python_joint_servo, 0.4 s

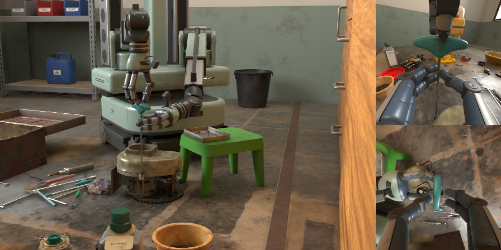R joints 18 97 200 0 -97 48, 634 -361 359, 0 0 -100, 41 -91 0, 26, tips 0 -22 145, 12 21 147, -12 21 147. L joints -31 69 201 106 -41 -26, 631 -353 276, 34 -93 -11, -94 -34 0, 1, tips 0 10 145, 12 -8 146, -12 -8 147. Torso joints 18. Camera 1989 -900 585, -87 45 -21, 46 89 0
right.servo_j([0.315, 1.694, 0.200, 0.000, -1.698, 0.838])
right.gripper.move(0.026)
right.move_thumb(0.000, -0.022, 0.145)
right.move_index(0.012, 0.021, 0.147)
right.move_middle(-0.012, 0.021, 0.147)
left.servo_j([-0.534, 1.201, 0.201, 1.848, -0.716, -0.448])
left.gripper.move(0.001)
left.move_thumb(0.000, 0.010, 0.145)
left.move_index(0.012, -0.008, 0.146)
left.move_middle(-0.012, -0.008, 0.147)
torso.move(0.018)

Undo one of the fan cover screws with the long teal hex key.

right.servo_j([0.313, 1.667, 0.196, -0.004, -1.664, 0.939])
right.gripper.move(0.027)
left.gripper.move(0.000)
left.move_thumb(0.000, 0.005, 0.143)
left.move_index(0.012, -0.004, 0.145)
left.move_middle(-0.012, -0.003, 0.145)
